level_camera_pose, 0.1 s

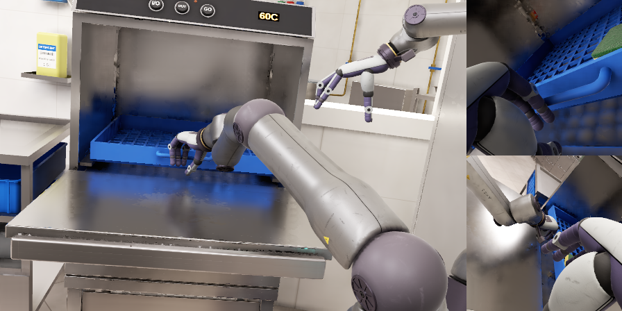R 287 137 1121, -12 99 4, -96 -13 25, 106, tips 16 -12 136, 28 115 137, 5 116 138, -18 116 134. L -99 368 1280, -25 91 33, 55 41 -72, 24, tips 17 -32 136, 24 -72 139, 5 -72 138, -14 -72 134. Camera 405, 3 24 97, 99 -11 0
R572534530488599504404487525106t500500500i500500500m500500500r500500500 L475592570475591533555541428024t500500500i500500500m500500500r500500500

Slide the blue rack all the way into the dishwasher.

L475592571475591532555541428030i501489501
